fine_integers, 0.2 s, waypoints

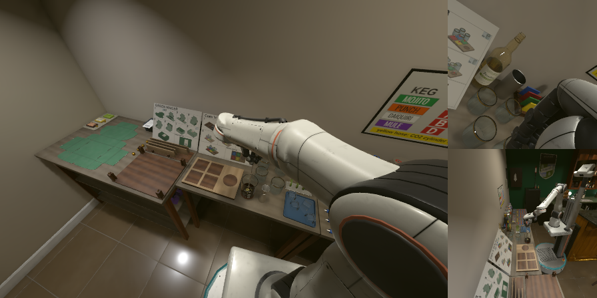R 519 156 284, -4 -15 -99, 81 -59 6, 0, tips 21 58 176, 33 74 178, 9 77 178, -14 58 90, -30 56 81. Base. Camera 21 176 817, 70 17 -69, 24 -97 0
51918,15597,28370,26938,13674,-1543,0,2123,5822,17628,3335,7374,17809,893,7731,17803,-1376,5763,8952,-2999,5636,8105,0,0,0

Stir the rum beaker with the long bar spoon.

51245,17280,28373,26905,13673,-1526,23,2155,5997,17522,3285,7282,17743,891,7700,17792,-1382,5762,8937,-2950,5638,8127,-7,-17,2
